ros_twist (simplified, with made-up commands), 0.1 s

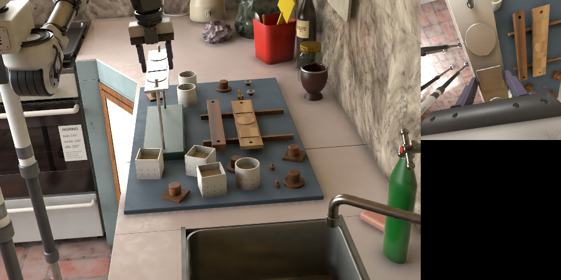R 557 27 220, 6 2 -100, 100 -1 6, 60. Base. Camera 641 -1421 767, 3 88 -48, 100 -6 -6

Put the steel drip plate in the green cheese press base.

twist: {linear: {x: 0.004, y: -0.001, z: -0.053}, angular: {x: 0.02, y: 0.27, z: 0.00}}
gripper: {position: 0.052}
cmd_vel: {linear: {x: 0.000, y: 0.000}, angular: {z: 0.00}}
